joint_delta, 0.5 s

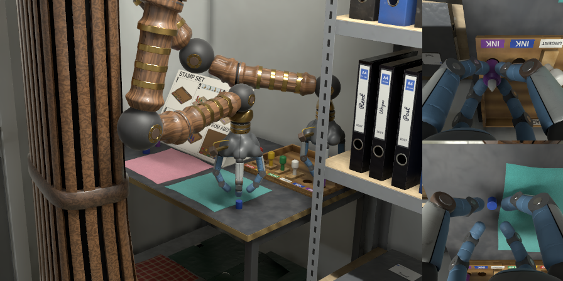R joints -10 -20 -13 113 -4 -94 -36, 356 -94 71, 0 0 -100, 52 85 1, 45, tips 0 -32 179, 32 0 179, 0 33 179, -33 0 178. L joints -25 32 -13 53 7 -84 4, 652 -119 73, 0 0 -100, -85 53 0, 24, tips 0 19 179, 21 0 179, 0 -24 179, -23 0 179. Torso joints 604. Base. Camera -583 -1586 841, 46 82 -33, 87 -49 1

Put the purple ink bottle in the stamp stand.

R500500500500500500500501t500500500i501500500m500500500r500500500 L497502497480492520505485t499489495i487499493m498518491r516500492 B500500500
